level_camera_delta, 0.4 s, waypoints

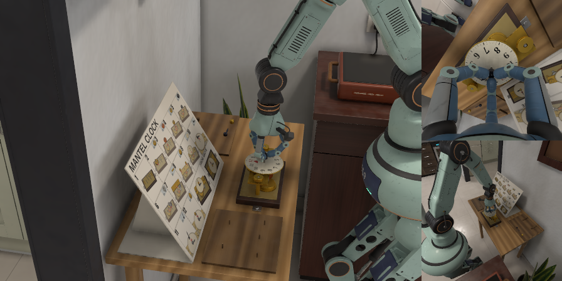R 151 916 1308, -1 100 0, -100 -1 -7, 10, tips 0 -14 132, 11 6 132, -11 6 133. Base. Camera 1816, 0 55 83, 100 0 0

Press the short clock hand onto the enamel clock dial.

R500510500500499500490t500503498i495497497m505497496 B500500500
